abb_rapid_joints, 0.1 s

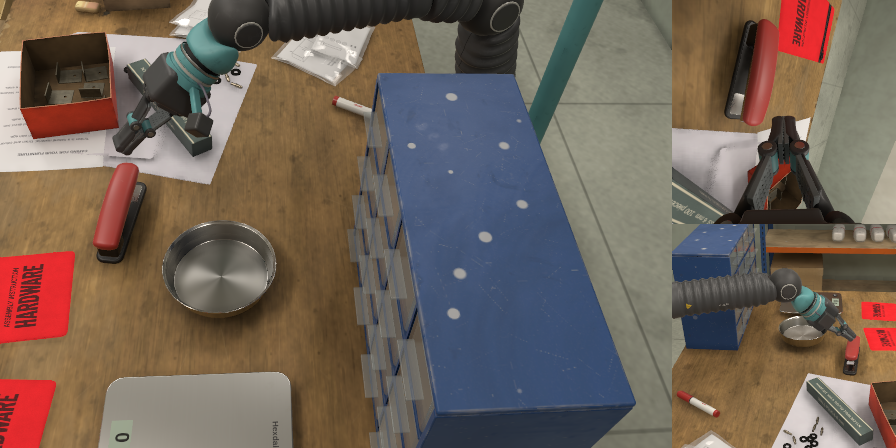R joints 71 7 82 0 44 -90, 273 -608 116, 24 -69 -68, 22 -65 73, 0. Torso joints 120. Camera 935 -414 770, -61 10 -78, 8 99 7
MoveAbsJ [70.7,7.0,82.1,0.0,43.9,-89.8], vmax, fine, tool0;
g_MoveTo 0.0;
Set_torso [120.4];

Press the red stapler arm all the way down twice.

MoveAbsJ [70.6,4.0,80.6,-0.2,48.6,-89.7], vmax, fine, tool0;
g_MoveTo 40.0;
